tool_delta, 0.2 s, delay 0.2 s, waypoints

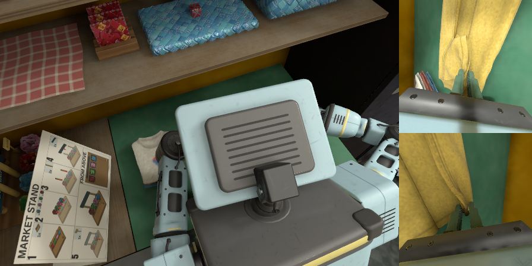R 292 949 672, -36 74 56, -42 -67 62, 17. L 98 945 424, -37 75 55, 41 67 -62, 10. Base. Camera 980, -3 86 52, 100 4 0

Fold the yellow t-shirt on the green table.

R500499499501501499501 L500501499499500499508 B500500500
